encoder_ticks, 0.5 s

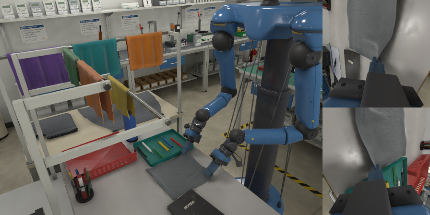R joints -16 -27 117 -7 -51 -71, 402 -145 34, 64 8 -76, 77 -4 64, 2. L joints -34 -20 112 -16 -55 -58, 416 54 33, 64 -15 -76, -76 5 -65, 2. Torso joints 675. Base. Camera 1057 674 834, -48 -76 -45, -83 56 -5
1865,1742,3384,1966,1470,1239,2,1667,1825,3325,1865,1427,1394,2,675,0,0,2048

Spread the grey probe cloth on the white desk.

1836,1708,3382,1938,1501,1284,2,1635,1795,3325,1837,1446,1442,2,675,0,0,2048
